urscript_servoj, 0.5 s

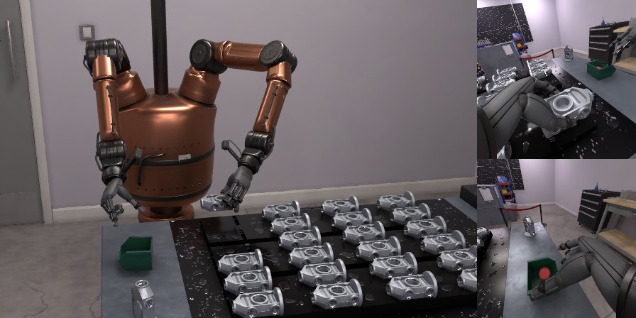R joints -3 71 -16 77 0 -26 56, 711 -153 90, 51 53 -68, 72 -70 0, 61, tips 13 -11 103, 13 89 104, 5 37 62, -8 34 55. L joints 32 68 23 89 -72 -15 48, 601 115 68, 7 -64 -77, -99 2 -11, 49, tips 14 -7 105, 18 -68 105, 4 -68 105, -11 -68 102. Torso joints 307. Camera 2151 -170 747, -92 20 -33, 21 98 1
servoj([-0.0462, 1.2448, -0.2874, 1.3470, 0.0035, -0.4529, 0.9724]) # right
rq_move(63) # right
set_thumb([0.013, -0.011, 0.103]) # right
set_index([0.013, 0.089, 0.104]) # right
set_middle([0.005, 0.037, 0.062]) # right
set_ring([-0.008, 0.034, 0.055]) # right
servoj([0.5621, 1.1867, 0.4024, 1.5483, -1.2497, -0.2672, 0.8411]) # left
rq_move(101) # left
set_thumb([0.014, -0.007, 0.105]) # left
set_index([0.018, -0.068, 0.105]) # left
set_middle([0.004, -0.068, 0.105]) # left
set_ring([-0.011, -0.068, 0.102]) # left
set_torso([0.307])

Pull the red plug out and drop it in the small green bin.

servoj([-0.1126, 0.9712, -0.3328, 1.7775, -0.0363, -0.6058, 0.9856]) # right
rq_move(62) # right
set_thumb([0.013, -0.010, 0.103]) # right
servoj([0.5643, 1.2861, 0.3748, 1.4666, -1.2681, -0.3006, 0.8156]) # left
rq_move(147) # left
set_thumb([0.016, -0.042, 0.097]) # left
set_index([0.018, -0.048, 0.101]) # left
set_middle([0.004, -0.057, 0.102]) # left
set_ring([-0.011, -0.064, 0.102]) # left
